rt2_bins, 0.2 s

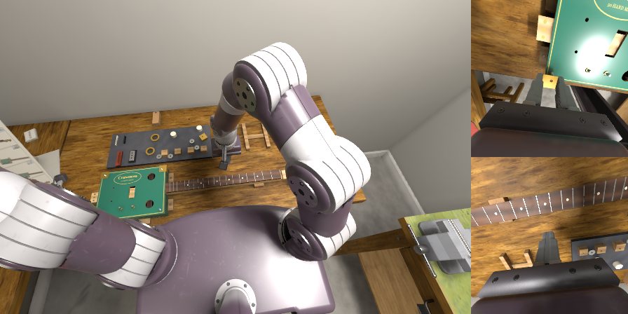R 361 -25 107, 0 0 -100, 0 100 0, 0. L 221 455 90, 0 -1 -100, 0 -100 1, 27. Base. Camera 6 -6 785, 47 -7 -88, -14 -99 0

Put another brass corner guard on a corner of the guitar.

0 128 128 128 128 128 128 255 128 127 124 128 128 128 255 128 128 128
